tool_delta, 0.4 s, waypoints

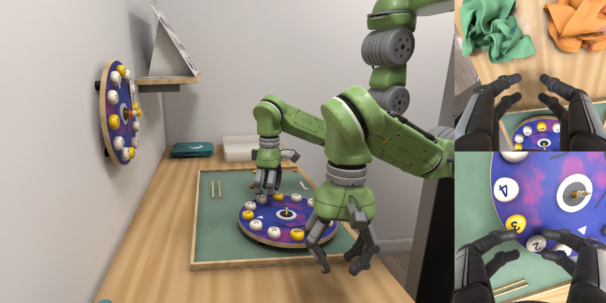R 118 397 863, 0 100 -1, -38 -1 -93, 35, tips 18 -26 131, 18 25 131, -18 25 130, -18 -25 131. L 185 340 457, 0 100 0, -99 0 12, 29, tips 19 23 147, 18 -23 146, -18 -23 146, -18 22 146. Base. Camera 463, -1 29 96, 100 2 0

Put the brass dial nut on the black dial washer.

R444432506501500409501t500500500i500501500m500500500r500499500 L500500500500500501499t500499500i500500500m500500500r500500500 B499500500
